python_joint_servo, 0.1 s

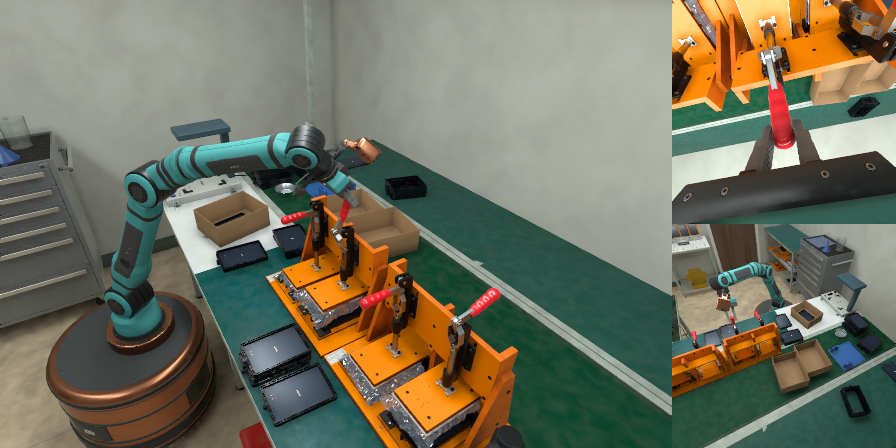R joints 50 22 53 27 81 -49, 698 -606 418, 58 0 -82, -1 100 -1, 27. Base. Camera 168 -1445 967, 42 73 -54, 86 -50 -1
arm.servo_j([0.874, 0.392, 0.921, 0.466, 1.419, -0.863])
arm.gripper.move(0.027)
base.move(0.000, 0.000, 0.000)

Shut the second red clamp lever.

arm.servo_j([0.935, 0.312, 1.058, 0.493, 1.404, -0.938])
arm.gripper.move(0.022)
